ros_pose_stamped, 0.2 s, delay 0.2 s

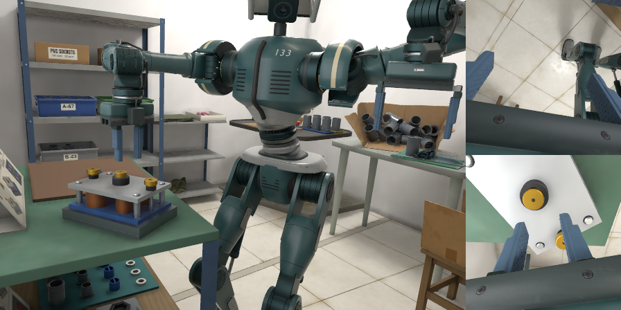R 497 -133 164, 0 -1 -100, -98 17 0, 38. L 293 425 279, 0 0 -100, 0 -100 0, 110. Base. Camera 1037 505 361, -82 -53 -22, -55 83 5
right_pose: {position: {x: 0.4972, y: -0.1332, z: 0.1643}, orientation: {x: 0.643, y: -0.766, z: 0.003, w: 0.002}}
right_gripper: {position: 0.0384}
left_pose: {position: {x: 0.2931, y: 0.4250, z: 0.2795}, orientation: {x: -1.000, y: 0.000, z: 0.000, w: 0.000}}
left_gripper: {position: 0.1100}
base: {forward: 0.0000, left: 0.0000, turn_left: 0.000}

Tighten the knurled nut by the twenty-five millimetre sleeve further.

right_pose: {position: {x: 0.4934, y: -0.1082, z: 0.1619}, orientation: {x: 0.904, y: -0.427, z: 0.000, w: -0.001}}
left_pose: {position: {x: 0.2932, y: 0.4250, z: 0.2791}, orientation: {x: -1.000, y: 0.000, z: 0.000, w: 0.000}}
base: {forward: -0.0001, left: -0.0001, turn_left: 0.000}
